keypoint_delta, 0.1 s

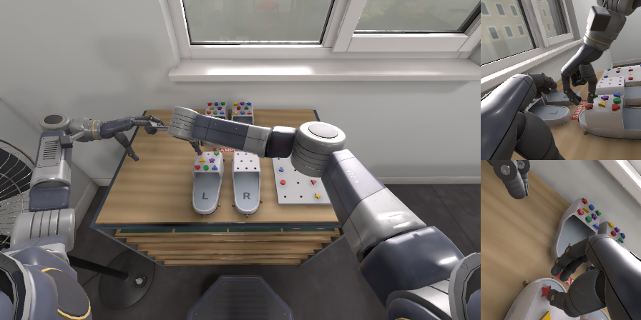R -146 512 460, 0 100 1, -1 -1 100, 18, tips 15 30 125, 24 63 125, 6 63 126, -10 40 66, -22 39 59. L -297 466 433, 65 76 -8, -67 53 -52, 96, tips 15 23 117, 21 -116 118, 4 -117 119, -12 -117 115, -28 -114 95. Base. Head 0 52. Camera 622, 0 79 61, 100 0 0

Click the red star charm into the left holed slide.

R499511508499500506500499497t500500500i500500500m500500500r500500500l500500499 L500500500503498503497503498t500500500i500499499m500500500r500500500l500500500 B500500500
